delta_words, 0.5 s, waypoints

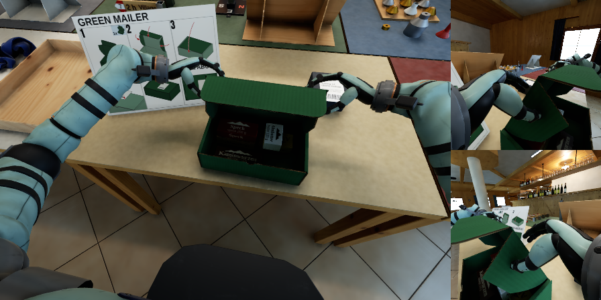R 199 353 354, -84 54 -9, -28 -28 92, 52, tips 11 6 104, 18 71 106, 3 72 105. L -39 353 405, 72 54 -43, -64 29 -71, 52, tips 11 -6 105, 18 -71 106, 3 -71 106. Base. Head 11 50. Camera 557, -2 85 53, 100 3 0

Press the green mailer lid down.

R left 10 down 37 near 44 tipaway 24 tipright 5 close 1t504502500i500500500 L left 10 down 37 near 43 tipaway 23 tipright 6 close 1t503499501i500500500m500500500 B500500500
